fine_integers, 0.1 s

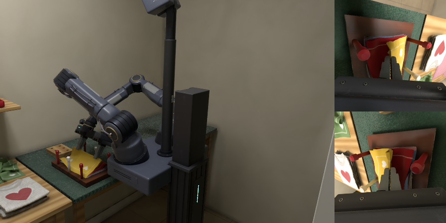R 456 173 90, 0 54 -84, 0 -84 -54, 2. L 294 172 91, -1 53 -85, -1 85 53, 2. Base. Camera -721 878 680, 60 -75 -27, -78 -63 4
45551,17276,8992,-25763,-67,39,180,29433,17161,9060,155,-30122,-8726,182,0,0,0

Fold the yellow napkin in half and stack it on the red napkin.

45574,15707,8124,-24466,-61,53,31,29356,15626,8212,152,-29487,-10656,0,-1,11,1
